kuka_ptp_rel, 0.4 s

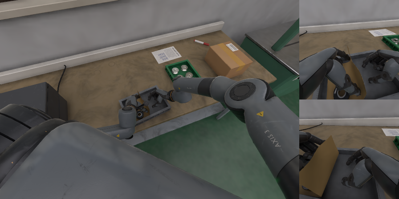R joints 81 0 -127 46 -155 -23 -50, 479 174 848, -47 40 -78, 73 68 -9, 24, tips 17 18 123, 26 74 125, 6 44 75, -13 40 67. L joints -16 45 -44 116 -30 -62 136, 421 220 883, 43 -32 -85, -54 -84 4, 61, tips 17 6 123, 28 -99 125, 6 -44 75, -13 -40 67. Torso joints 804. Camera 112 28 1543, 47 21 -86, 41 -91 0

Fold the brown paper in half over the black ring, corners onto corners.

R: GRIP(24.4)
L: PTP_REL {A1 1.72, A2 -2.97, A3 -0.63, A4 -5.65, A5 -1.81, A6 3.39, A7 2.24}
L: GRIP(60.3)
